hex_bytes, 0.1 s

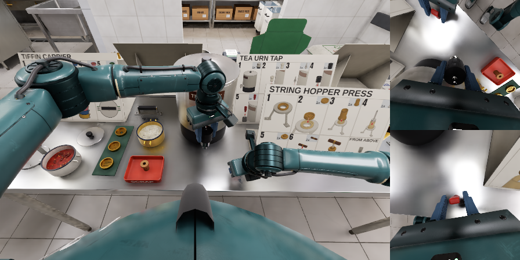R 152 526 287, -10 92 37, 97 0 26, 37. L 36 413 347, 0 100 -1, -91 0 -42, 40. Base. Head 0 48. Camera 562, 0 74 67, 100 0 0

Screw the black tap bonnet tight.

800800800800800800AAC8017F38017F6819AB9B24800800800800800
